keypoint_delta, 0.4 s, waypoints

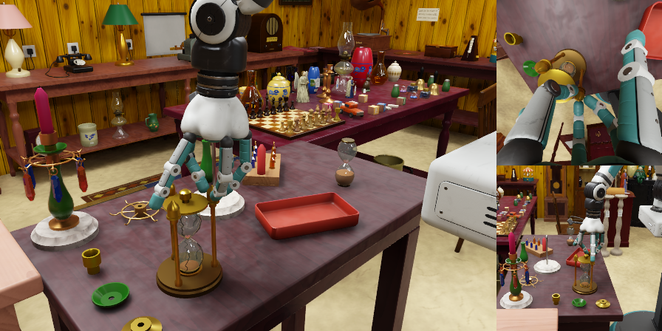R -55 273 590, -7 100 -1, 86 5 -50, 16, tips 0 -16 145, 99 -33 140, 9 13 145, -11 13 146, -95 -31 143. Camera 433, 0 37 93, 100 0 0

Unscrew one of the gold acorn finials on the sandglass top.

R499498499517501521484498481t500498500i508498494m501501500r499501500l491498494
